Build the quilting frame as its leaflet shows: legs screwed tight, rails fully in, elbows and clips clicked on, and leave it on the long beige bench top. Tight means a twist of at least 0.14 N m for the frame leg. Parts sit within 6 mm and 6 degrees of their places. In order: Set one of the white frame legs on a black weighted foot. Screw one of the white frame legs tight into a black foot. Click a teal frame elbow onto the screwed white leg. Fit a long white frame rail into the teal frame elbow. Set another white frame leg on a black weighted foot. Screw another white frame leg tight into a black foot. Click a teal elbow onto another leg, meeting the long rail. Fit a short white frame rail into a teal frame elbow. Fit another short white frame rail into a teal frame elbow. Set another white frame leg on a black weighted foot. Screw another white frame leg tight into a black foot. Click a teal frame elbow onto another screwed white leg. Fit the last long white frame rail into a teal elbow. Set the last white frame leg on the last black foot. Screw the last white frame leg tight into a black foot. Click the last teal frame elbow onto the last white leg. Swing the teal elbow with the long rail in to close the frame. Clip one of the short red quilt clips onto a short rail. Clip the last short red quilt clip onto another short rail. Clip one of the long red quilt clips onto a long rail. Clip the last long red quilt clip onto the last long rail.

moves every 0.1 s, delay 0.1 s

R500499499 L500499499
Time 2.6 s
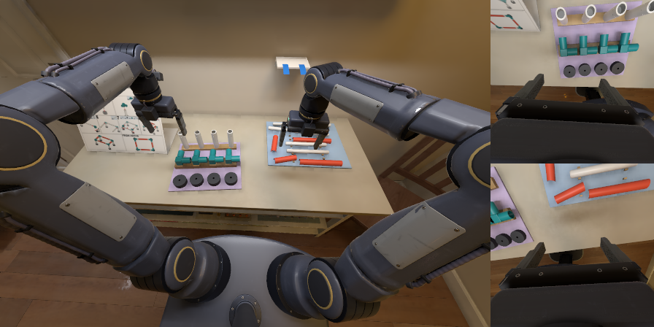C554 R547603347500600500599500489110e579533276 L433597357500600500599500489110e427530279

R500497499 L500497499
R500492499e500493501 L500492499e500493501
R500485499e500485501 L501485499e500485501
R501479499e500479500 L501479499e500479501
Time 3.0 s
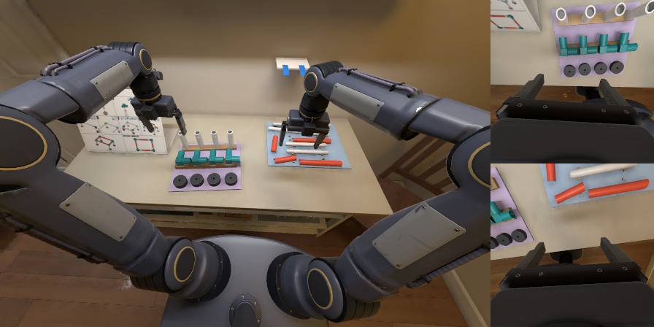C554 R547603347500600500599500489110e579534275 L433596357500600500599500489110e427531279

R501475499e500479500 L500474499e500479500
R500474499e500479500 L500474499e500479500
R500475499e500479500 L500475499e500479500
R500479499e500480500 L500479498e501479501
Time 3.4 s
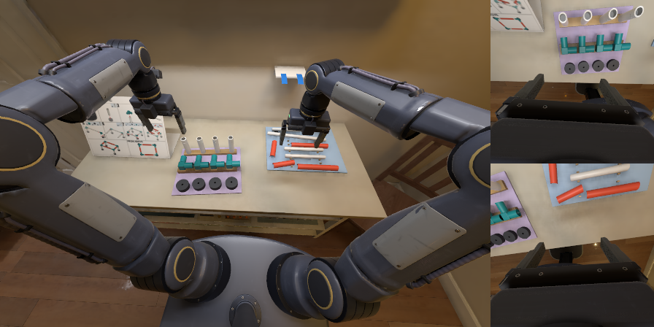C554 R547602347500600500599500489110e579534275 L433595357500600500599500489110e427532279

R500479499e500480501 L500479499e501479501
R500480499e500480501 L501480499e500480501
R501479499e500479500 L501479499e500480501
R501480498e500480500 L500480499e500480501
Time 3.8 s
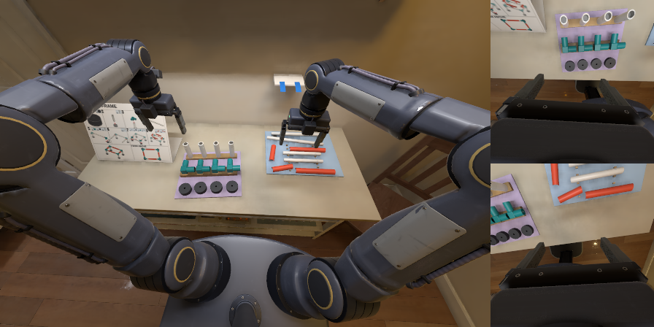C554 R547602347500600500599500489110e579534275 L433595357500600500599500489110e427531279

R500479498e500479500 L500479499e500479501
R500480499e500480501 L500480498e500479501
R500483499e500480502 L500483498e500480501
R501490499e500485502 L500489499e500484501
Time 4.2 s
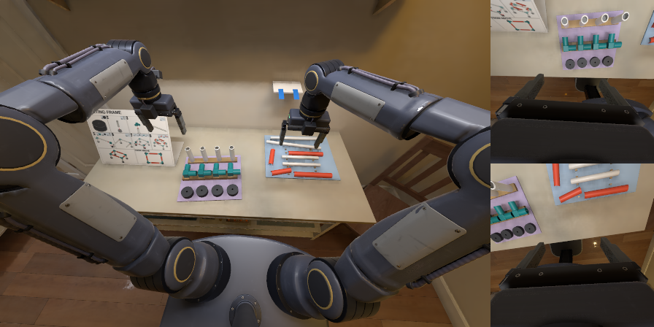C554 R547602347500600500599500489110e579534275 L433595357500600500599500489110e427531279

hold
R500499499
hold
hold
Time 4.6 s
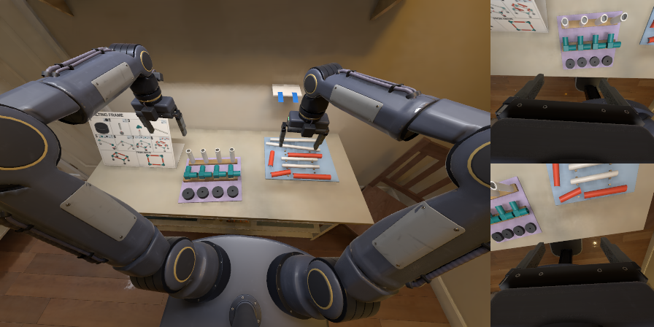C554 R547604346500600500599500489110e579533276 L432597357500600500599500489110e427530279

hold
R496506499502495502500 L506504502500498500497
R491513500504491504496 L512511506500497500490
R487518500505487506500 L519518511500495500500
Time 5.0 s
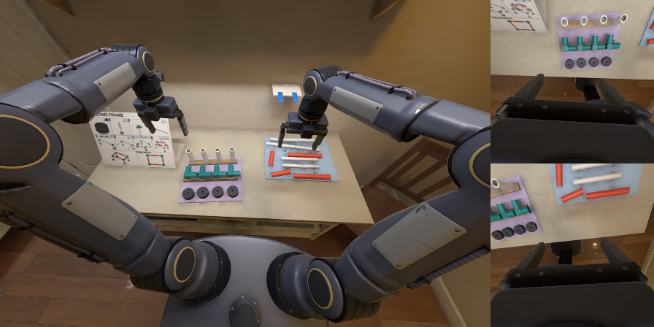C554 R546605347498600502600502494110e579533275 L434598358500600500600500490110e427531280

R484520500506484507493 L525523516501493500488
R484521500507484507500 L529528518501492500500
R484522500507484507490 L531530519500491500492
R484522499506484507500 L532531520500490500500
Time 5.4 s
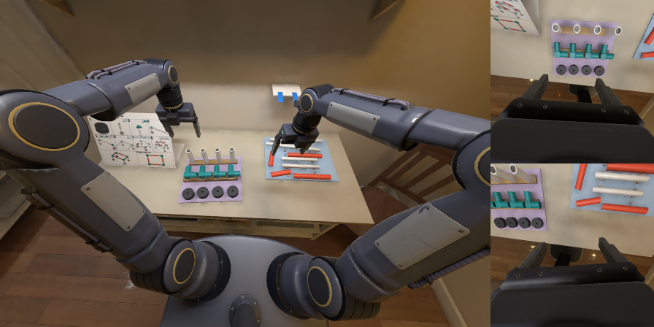C554 R539615347487599509598511517100e581533275 L445609365500600500600500501087e430532288

R483522499506484507500 L532532521501490500492
R483521499507484507500 L531531520501491500500
R483522499507483508495 L532531520501491500492
R483521499506484508500 L532531520500491499500
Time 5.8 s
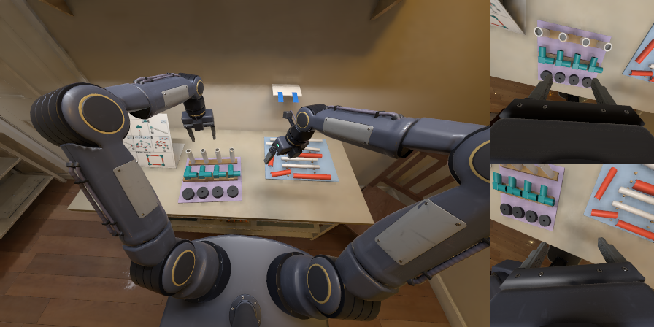C554 R532624347475596513589518541095e583535277 L458623374500600500599501515071e437537302

R483522499506484507497 L532532521500491499492
R484521499507484507500 L531531520501491500500
R483522498507483507500 L532531520501491500494
R483522498506484507500 L530529519501491500500
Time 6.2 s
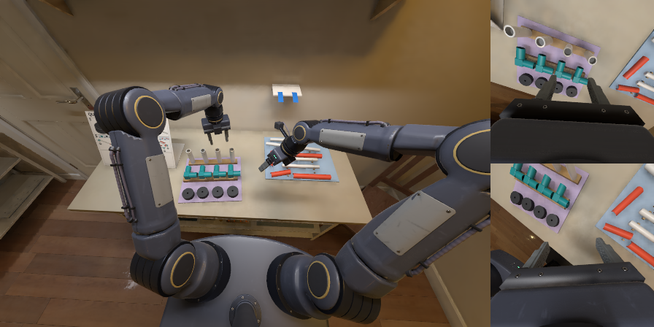C554 R525634347461591514574522564092e587540283 L472637383500600500596500529056e446545314

R483522498506484507495 L527528518501492500497
R484521498507484507500 L520525512501494500500
R483521498507484507497 L512523507500496500500
R483521498506484507500 L505519503
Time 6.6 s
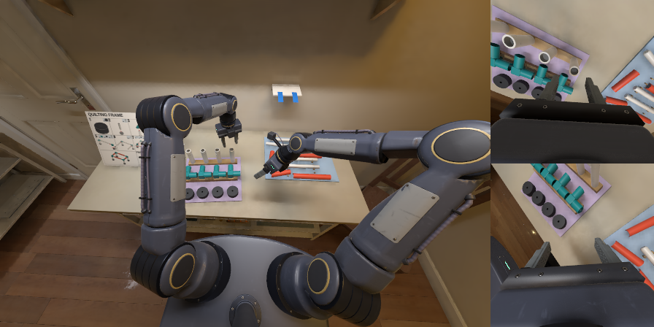C554 R517644347449585511554522582084e592549292 L483649390499600500592501539052e455555324

R484521498506484507500 L501514501
R484521498506484508500 L499508499
R483521497507484507495
R483521497507484507500
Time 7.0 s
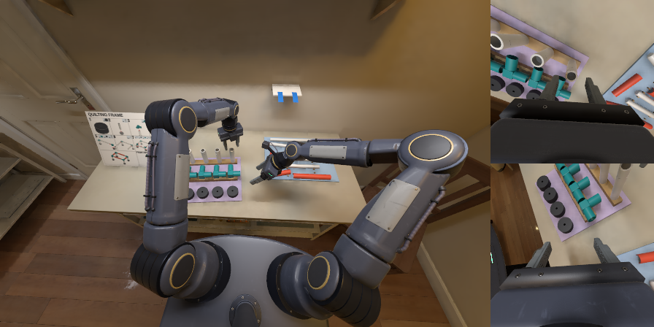C554 R510653346438578505530518594079e598563302 L483655391500600500592501540052e457559327

R483522497506483507497
R484522497506483507500
R484521497507484507500
R485521497506484507500
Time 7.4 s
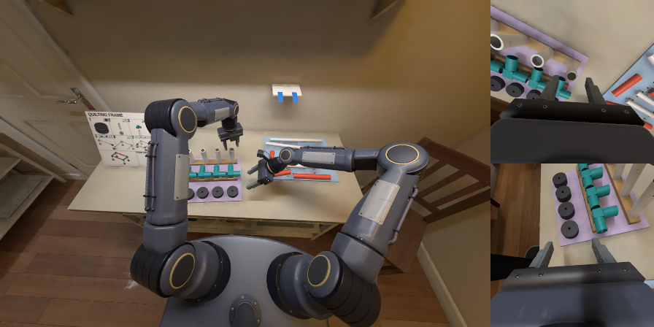C554 R503663345430571495504511599076e602581310 L483655391500600500592500540052e457559326

R484521497506484507496
R483522496505487506500
R482521495505490504500
R484516496503495502500
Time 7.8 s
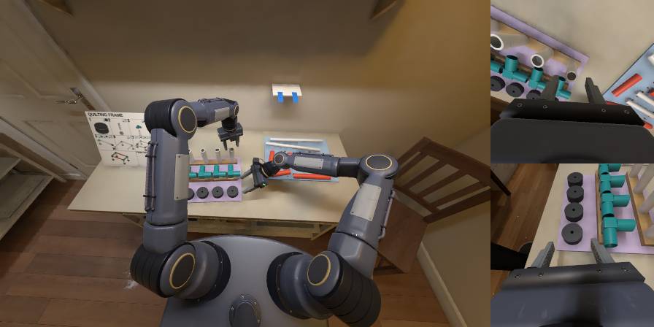C554 R496673344425565485482502598072e601599315 L483655391500600500592500540052e457559326

R487511497501498501500
R493506497
hold
R500499499
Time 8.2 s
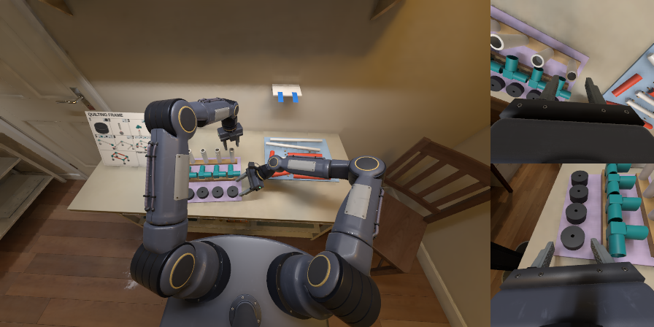C554 R492677343425564483478500598072e597605318 L483655391500600500592500540052e457559326

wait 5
L500499498
R499499499
L500498498
R500499499
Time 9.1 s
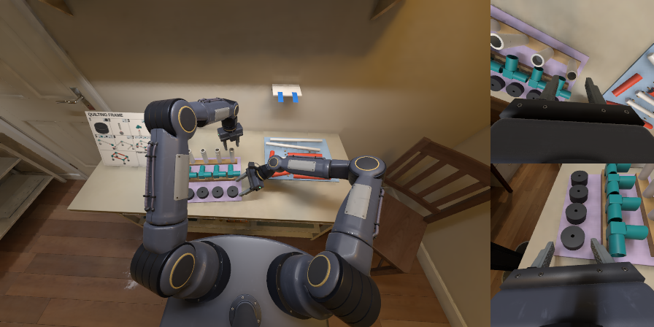C554 R492677343425564484478500598072e597605318 L483655390500600500592500540052e457559326

hold
R499500498 L499501499
R494503498 L499509499
R489508497 L499517500500500499500
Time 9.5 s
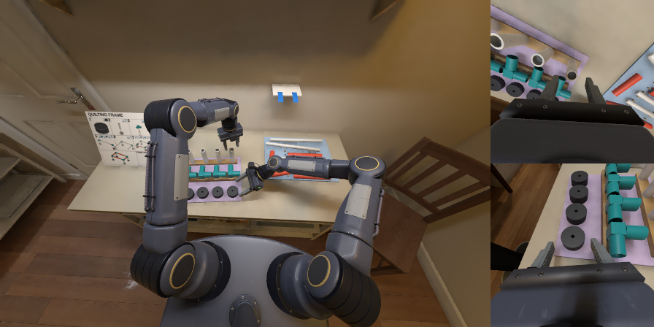C554 R491677343425564484478500598072e597605318 L483655390500600500592500540052e457559326

R486512496 L499523500
R484513496 L500526499
R486511496 L500522498
R489509496 L500518499
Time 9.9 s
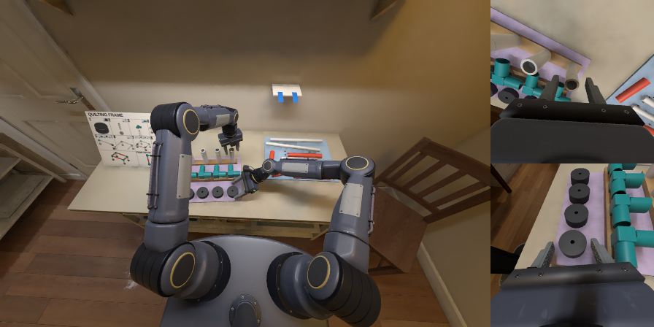C554 R485682342425564483478500598072e593608321 L483665390501600500592500540052e458563329

R494505498 L500509499
L500503499
hold
R500499499500501500460 L500499499501500500466
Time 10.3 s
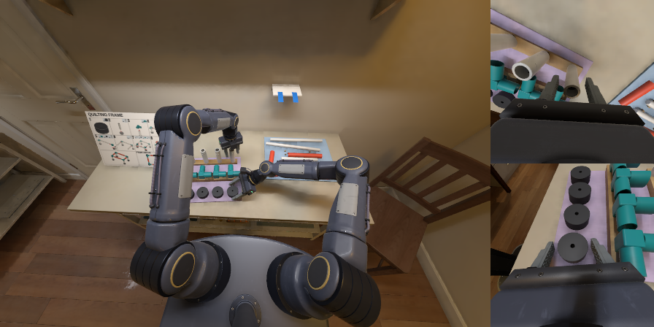C554 R483684341425564484478500598072e590610322 L483669391500600500592500540052e458565331

R500499499500501500460
R500499499500500500460
hold
R500500499500500500460
